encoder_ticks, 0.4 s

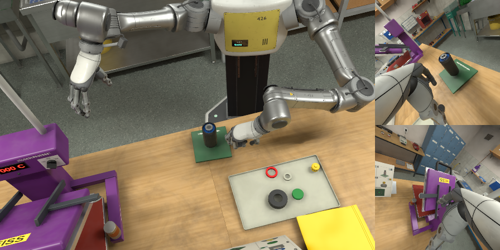R joints 101 79 -49 65 -113 106 -150, 629 -480 505, 0 0 -100, 87 -50 0, 104, tips 9 -10 133, 25 112 135, 7 113 135, -11 113 131. L joints 69 34 -50 108 86 -73 -8, 580 -53 134, 0 -1 -100, -2 100 -1, 34, tips 14 -16 125, 16 -86 126, 7 -47 80, -11 -43 71. Torso joints 725. Camera 1267 -87 1321, -54 -12 -83, -4 99 -12
3199,2943,1495,2784,767,3254,343,104,9,-10,133,25,112,135,7,113,135,-11,113,131,2829,2435,1476,3273,3025,1222,1956,34,14,-16,125,16,-86,126,7,-47,80,-11,-43,71,725

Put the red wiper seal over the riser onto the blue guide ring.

3199,2943,1495,2784,767,3254,343,104,9,-10,133,25,112,135,7,113,135,-11,113,131,2746,2506,1477,3264,2966,1265,1958,34,14,-16,125,16,-86,126,7,-47,80,-11,-43,71,725
